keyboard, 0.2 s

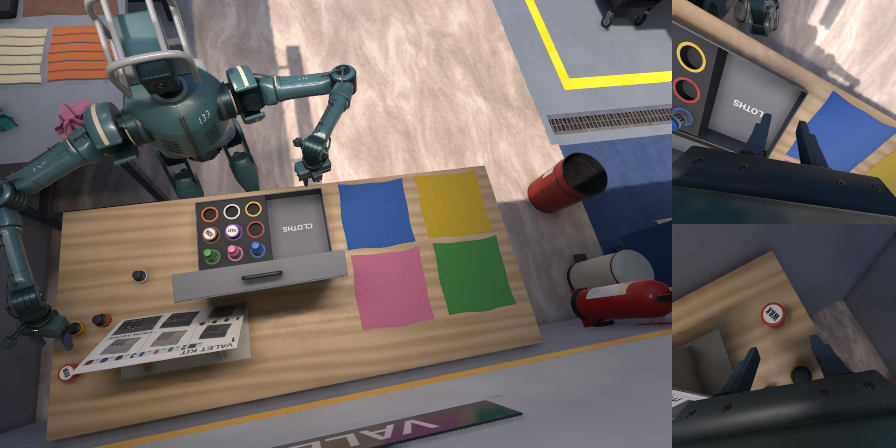R -737 1171 -22, -5 83 -55, -100 -1 9, 70. L 24 1082 519, 0 100 -2, 91 1 40, 36. Base. Camera 1287, 9 94 32, 99 -10 0

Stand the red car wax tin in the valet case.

R> d3 f11 s28 k1
